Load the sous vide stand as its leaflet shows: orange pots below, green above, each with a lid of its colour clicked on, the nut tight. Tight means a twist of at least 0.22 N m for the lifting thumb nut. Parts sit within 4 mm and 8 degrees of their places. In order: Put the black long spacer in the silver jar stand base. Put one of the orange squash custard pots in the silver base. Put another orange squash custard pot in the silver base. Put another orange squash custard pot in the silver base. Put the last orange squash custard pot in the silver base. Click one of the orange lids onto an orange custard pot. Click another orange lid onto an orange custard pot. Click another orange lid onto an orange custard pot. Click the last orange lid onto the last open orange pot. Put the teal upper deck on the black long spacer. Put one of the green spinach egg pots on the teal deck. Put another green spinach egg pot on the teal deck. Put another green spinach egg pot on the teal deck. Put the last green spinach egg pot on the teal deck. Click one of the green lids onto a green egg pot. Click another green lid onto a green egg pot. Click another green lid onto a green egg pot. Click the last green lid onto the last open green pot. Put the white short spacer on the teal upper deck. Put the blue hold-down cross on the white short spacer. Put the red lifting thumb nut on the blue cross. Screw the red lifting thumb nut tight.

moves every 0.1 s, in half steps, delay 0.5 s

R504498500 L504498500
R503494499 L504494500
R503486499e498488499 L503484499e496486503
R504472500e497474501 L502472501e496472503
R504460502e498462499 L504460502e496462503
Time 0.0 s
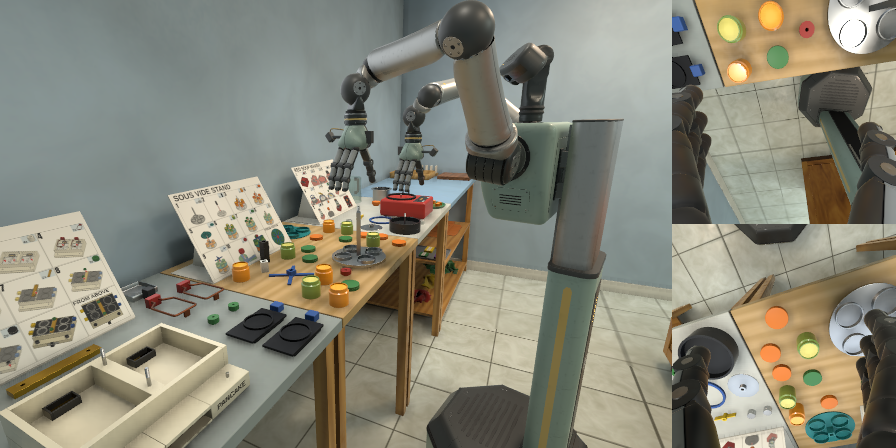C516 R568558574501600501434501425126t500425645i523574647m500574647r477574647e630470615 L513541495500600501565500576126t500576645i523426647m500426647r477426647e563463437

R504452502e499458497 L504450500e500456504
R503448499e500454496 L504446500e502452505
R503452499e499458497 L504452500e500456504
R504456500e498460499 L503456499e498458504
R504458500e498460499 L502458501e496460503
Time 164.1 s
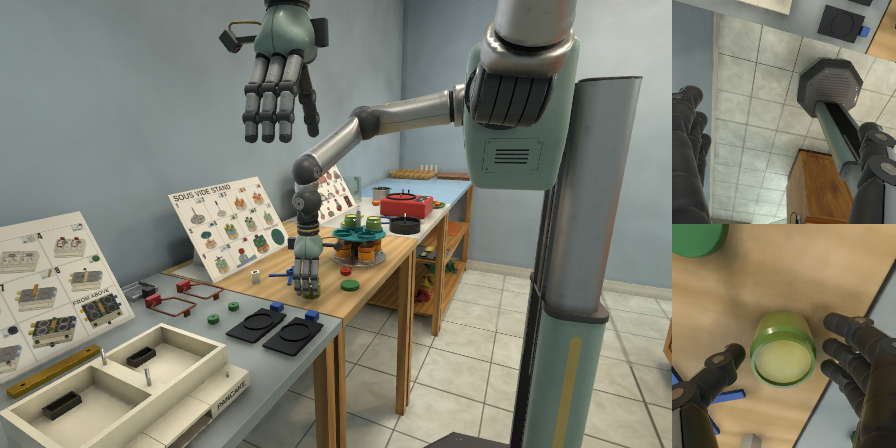C516 R481611483500600501486501401067t500457645i523541647m500541647r477540647e523504532 L485504381499600500531500595126t500576645i523426647m500426647r477426647e553427346

R504498502
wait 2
Rt500502500i500498500m500498500r500498500
Rt500505500i500495500m500495500r500495500
hold
Rt500505500i500495500m500495500r500495500
Rt500505500i500495500m500495500r500495500
Rt500505500i500495500m500495500r500495500
Rt500505500i500495500m500495500r500495500
Rt500505500i500495500m500495500r500495500
Rt500501500i500494500m500501500r500495500
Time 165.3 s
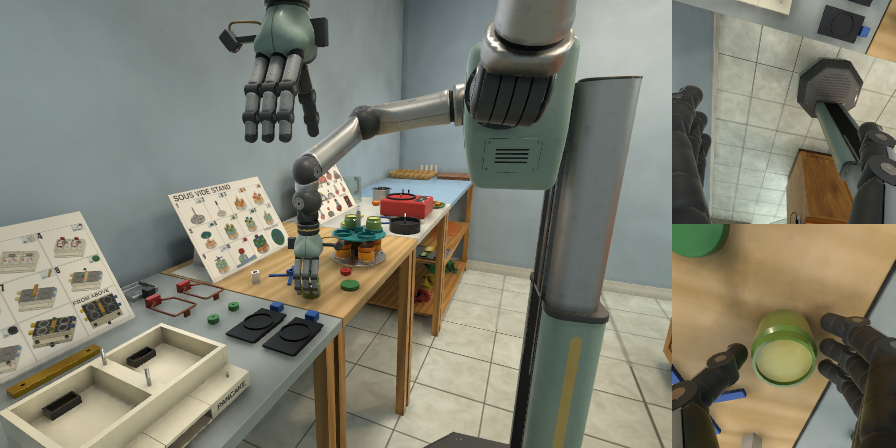C516 R481611483500600501486501401060t500460645i523537647m500537647r477536647e523504532 L485504381500600500531500595126t500576645i523426647m500426647r477426647e553427346

Ri500494500m500501500r500495500
Ri500494500r500495500
Ri500494500r500495500
Ri500499500r500495500
Rr500495500
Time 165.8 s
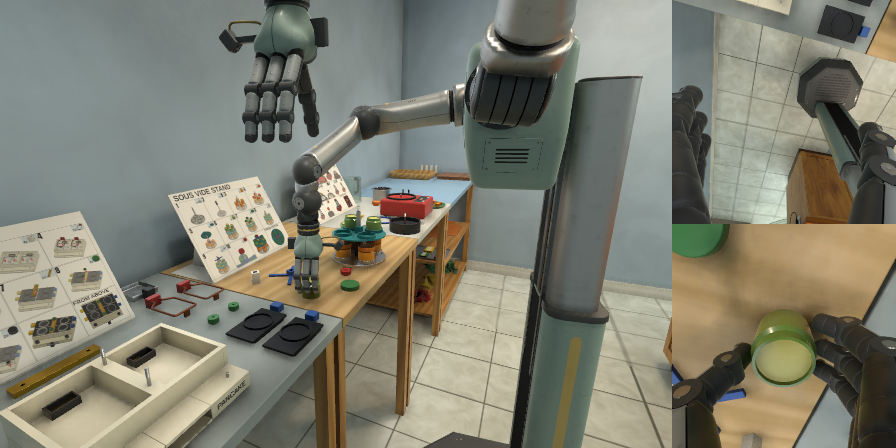C516 R481611483500600501486501401051t500465645i523530647m500533647r477530647e523504532 L485504381500600500531500595126t500576645i523426647m500426647r477426647e553427346

Rt500503499i500497499m500498499r500499499
Rt500509498i500493498m500495499r500497499
Rt500515497i500491498m500493499r500494498
Rt500517496i500490498m500492499r500492498
Rr500492498
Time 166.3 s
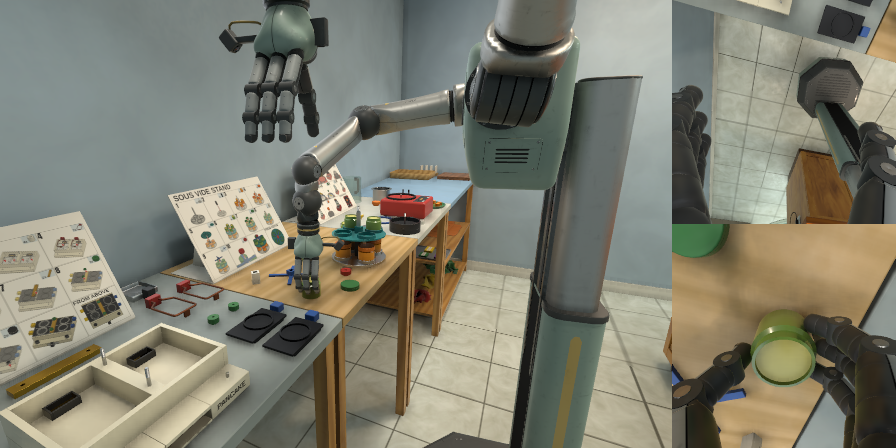C516 R481611483500600501486501401052t500464645i523526647m500534647r477523647e523504532 L485504381500600500531500595126t500576645i523426647m500426647r477426647e553427346

Rm500492499r500492498
R502496501i500490497
R504478502
R506454505497502501500
R525440531497514501500
R548436556500524500500
R562440572500532500500
R567444579500536500500e538466593
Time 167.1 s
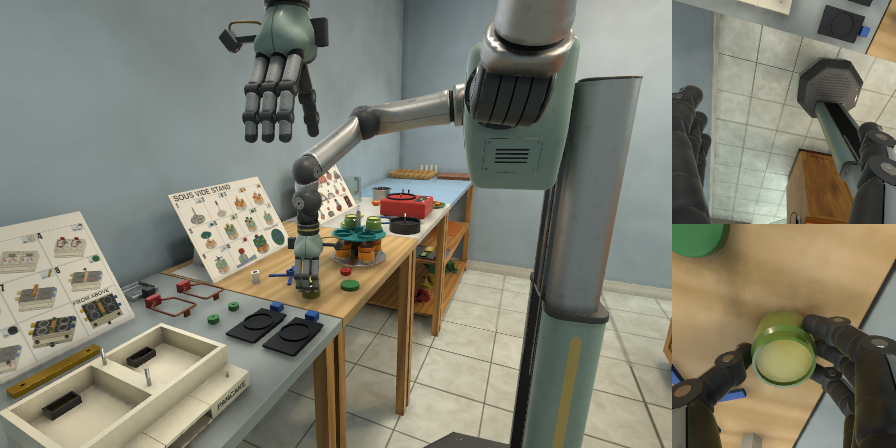C516 R481610483500600501486501401049t500466645i523524647m500533646r477523647e523503533 L485504381500600500531500595126t500576645i523426647m500426647r477426647e553427346

R569448580499536497500e544446585
R567446579499536497500e551448580
R566446578501536498500e555444573
R569450580501536498500e563446570
R568448582500536500500e573446568
